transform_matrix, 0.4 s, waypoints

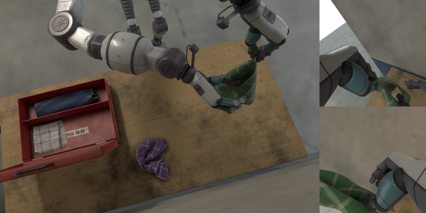R 963 134 1234, 18 93 -32, 98 -19 0, 36, tips 21 30 153, 30 86 154, 6 86 154. L 905 179 1374, 12 3 -99, -58 -81 -9, 0, tips 22 -50 153, 30 -64 155, 5 -56 152. Base. Camera 1165 -187 2020, -29 6 -96, 30 95 -4
right matrix: 0.063 0.982 0.180 0.963 0.316 -0.191 0.929 0.134 0.947 -0.002 -0.322 1.234; gripper: 0.036; thumb: 0.021 0.030 0.153; index: 0.030 0.086 0.154; middle: 0.006 0.086 0.154
left matrix: 0.809 -0.575 0.120 0.905 -0.582 -0.813 0.025 0.179 0.083 -0.091 -0.992 1.374; gripper: 0.000; thumb: 0.022 -0.050 0.153; index: 0.030 -0.064 0.155; middle: 0.005 -0.056 0.152
base: 0.000 0.000 0.000

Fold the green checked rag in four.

right matrix: 0.092 0.953 0.288 0.967 0.305 -0.302 0.903 0.125 0.948 0.005 -0.318 1.208
left matrix: 0.809 -0.575 0.121 0.905 -0.581 -0.813 0.025 0.179 0.083 -0.091 -0.992 1.374; thumb: 0.026 -0.083 0.138; index: 0.029 -0.039 0.144; middle: 0.006 -0.051 0.149
